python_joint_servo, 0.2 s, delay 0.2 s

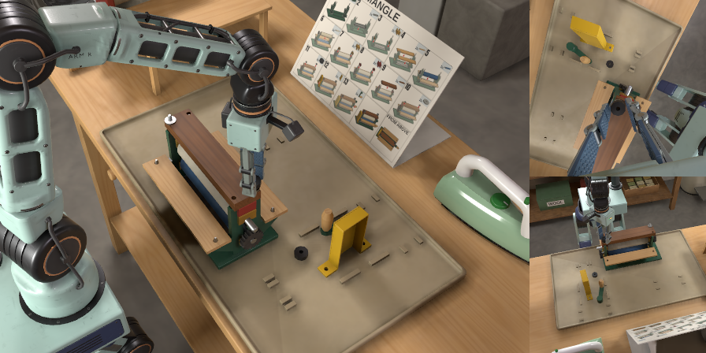R joints -18 5 -24 114 2 62 45, 413 -39 225, 0 0 -100, -79 -61 0, 35. Torso joints 368. Base. Camera -9 -695 1112, 37 55 -75, 83 -56 0
arm.servo_j([-0.306, 0.080, -0.426, 1.987, 0.036, 1.085, 0.778])
arm.gripper.move(0.035)
torso.move(0.368)
base.move(0.000, 0.000, 0.000)

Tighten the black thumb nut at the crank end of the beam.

arm.servo_j([-0.255, 0.073, -0.370, 1.992, 0.027, 1.081, -0.085])
